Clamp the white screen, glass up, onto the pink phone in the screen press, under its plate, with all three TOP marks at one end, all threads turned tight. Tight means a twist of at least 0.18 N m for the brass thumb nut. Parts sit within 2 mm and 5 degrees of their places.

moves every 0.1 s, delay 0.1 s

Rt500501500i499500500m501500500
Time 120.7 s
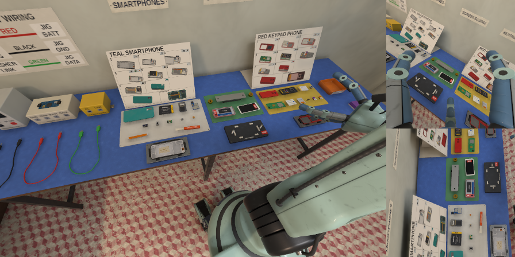C558 R600585327446524581584515552142t500418647i571541647m429541647e574508268

R499501502498498498500t500512500i490494500m510494500
R496502505494494495500
R491503512488488490500t500511499i491495499m509495499
R487505519482482483500t500507499i491495499m509495499
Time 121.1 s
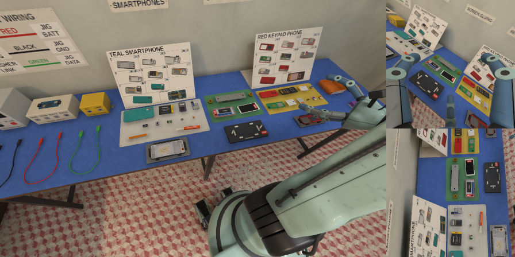C558 R599586328443532576582514556126t500429647i561535647m439535647e572508269

R482508525478477476500t500506500i490495500m510495500
R478510528477474470500t500505500i490494500m510494500
R475512531481474465500t500506500i489494500m511494500
R473514531488475463500t500507500i491495500m509495500
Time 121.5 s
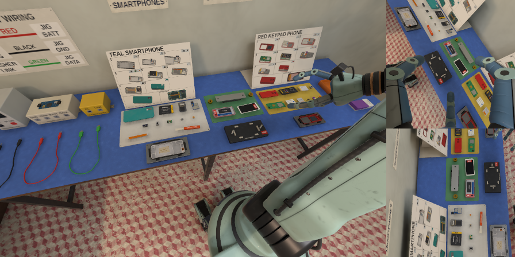C558 R590592338444574537561508579104t500437647i551529647m449529647e562507272

R469517531495474461500t500508500i496497500m504497500
R467521531501473461500t500508500i497498500m503498500
R465526530508473464500t500498500
R464531529513474470500t500505500i486492498m514492498
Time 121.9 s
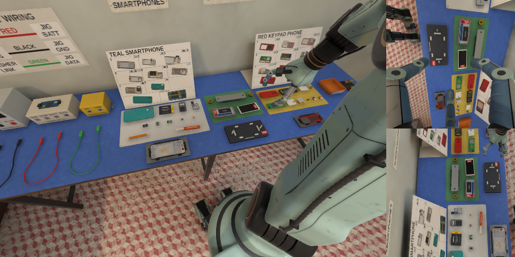C558 R578601352485597518524486596088t500446646i544526647m456526647e550505271

R463536529513477478500t500503500i499500500m501500500
R462541529510482486500t500505500i502501500m498501500
R463547528503488494500t500503500
R466551526494495500500
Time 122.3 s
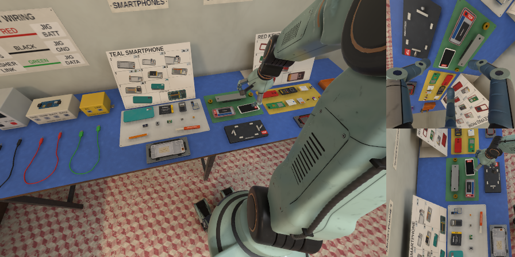C558 R562617366506594532486469594082t500448647i541524646m459524646e545506274

R469553524488499503500t500501500
R472552521484499503500
R477546517484499503500
R482538513486499503500
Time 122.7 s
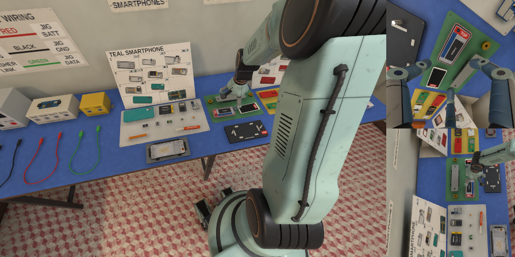C558 R548639376503599514483487598084t500450647i543525646m457525646e544518298

R487528509490499502500
R491519506494499502500
R495512503497499501500
hold
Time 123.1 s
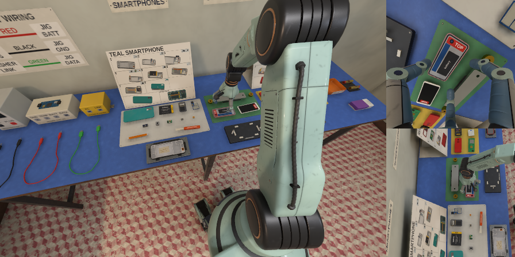C558 R543650379500600501482499598084t500450647i543525646m457525646e542529312

hold
hold
R500500500
R500501500
R500505500
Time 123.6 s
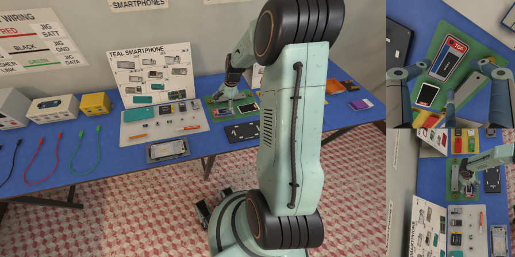C558 R543651379500600500482500598084t500450647i543525646m457525646e542530314

R499509499499501501500
R499512499
R499514500
R499513500
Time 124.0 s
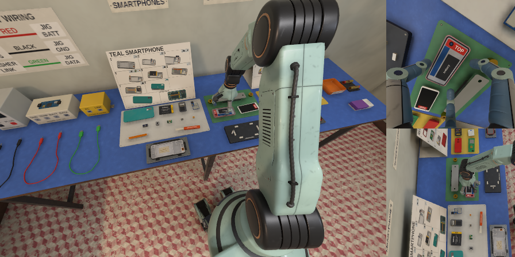C558 R542654379499600499482500598084t500450647i543525646m457525646e542532315

R499510499
R500505499
hold
hold
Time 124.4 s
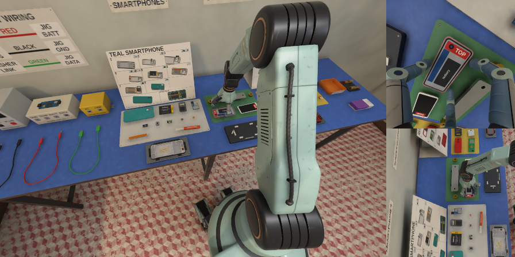C558 R542659379499600499482500598084t500450647i543525646m457525646e542534317

Rt500501500i499499500m501499500
Rt500512500i490494500m510494500
hold
Rt500508500i490494500m510494500
Rt500496500i490494500m499500500
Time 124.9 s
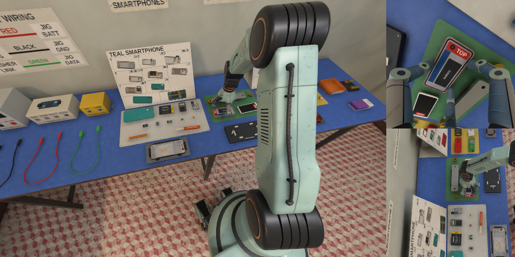C558 R542659379499600500482500598071t500457647i537522647m463522647e542534317

Rt500502500i498498500m502498500
Rt500506499i496497499m506496499
Rt500511498i493495497m511493497
hold
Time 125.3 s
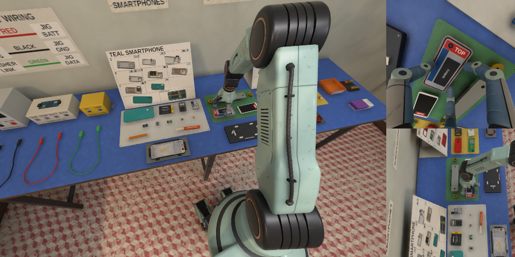C558 R542658379499600499482501598062t500459647i531519647m466520647e542534317

hold
R500494500
R500485500500501500500
R503476496500508500500i497495499
